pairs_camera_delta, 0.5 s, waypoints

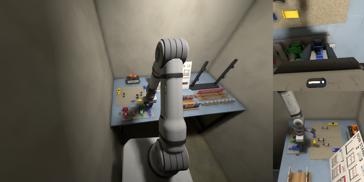R 112 139 849, 0 68 73, 99 -9 8, 43. Base. Head -3 48. Camera 1563, 0 -67 -74

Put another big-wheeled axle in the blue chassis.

position x=-1 y=+6 z=+7 rotation rx=+0.3 ry=+0.1 rz=+0.2 grip=-10 | base forward=+0 left=+0 turn_left=+0.0
